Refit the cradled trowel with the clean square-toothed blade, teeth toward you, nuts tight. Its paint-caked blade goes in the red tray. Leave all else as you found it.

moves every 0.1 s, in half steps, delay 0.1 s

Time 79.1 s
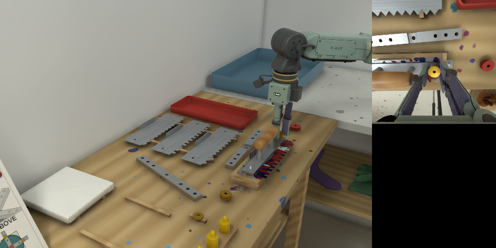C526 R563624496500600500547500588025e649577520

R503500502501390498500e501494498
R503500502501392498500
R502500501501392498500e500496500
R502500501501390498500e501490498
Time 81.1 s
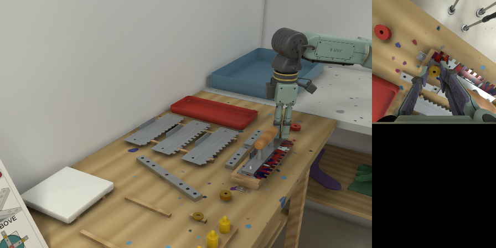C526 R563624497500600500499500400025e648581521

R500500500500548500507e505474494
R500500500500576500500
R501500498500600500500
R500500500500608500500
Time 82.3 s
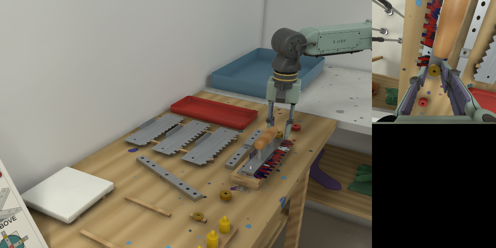C526 R563624497500600500409500542032e651565515

R500500500500610500500e501494498
R500500500500612500500e499504502
R500500500500612500500e501496498
R500500500500610500500e500504500
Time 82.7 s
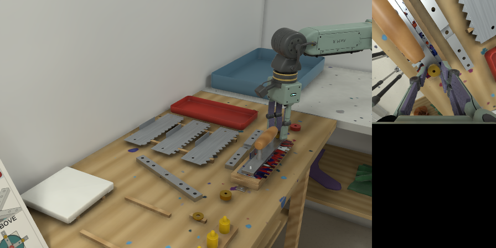C526 R563624497500600500470500595032e651565516

R500500500500610500500e501496498
R500500500500610500500e499504502
R500500500500610500500e500494497
R500500500500612500500e500504500
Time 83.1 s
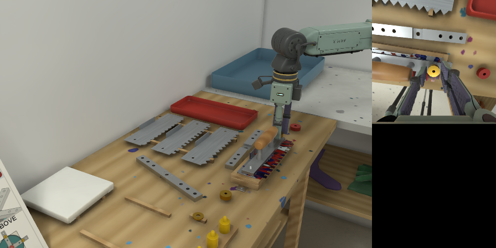C526 R563624497500600500550500587032e651565515

R500500500500608500500e501496498
R500500500500608500500e499502502
R500500500500610500500e499504502
R500500500500608500500e498510503
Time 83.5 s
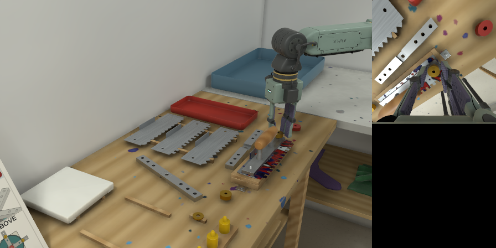C526 R563624497500600500598500521032e652565515

R500500500500610500500
R500500500500610500500e499486494
R500500500500606500500e501496498
R500500500500564500500
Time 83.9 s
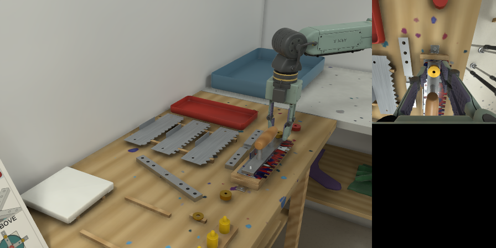C526 R563624497500600500581500442032e652563515

R500500500500524500500
hold
hold
R500500500500476500468
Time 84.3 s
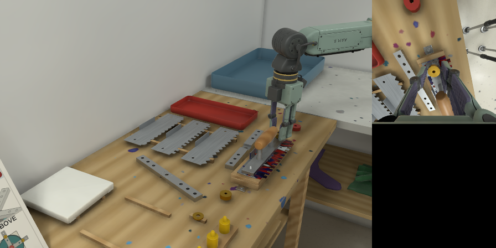C526 R563624497500600500561500421032e652563514

R500500500500450500500
R500500500500424500500e494538515
R500500500500402500500
R501500498500392500500
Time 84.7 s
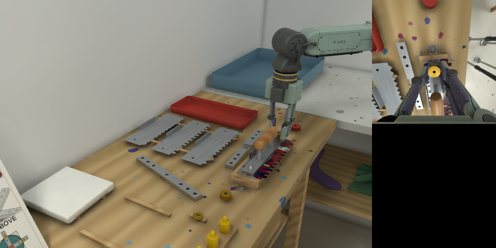C526 R563624497499600500584500446026e651567516

R501500498500388500500
R501500498501390498500
R503500500501388498500e495512504
R503500500500390500500
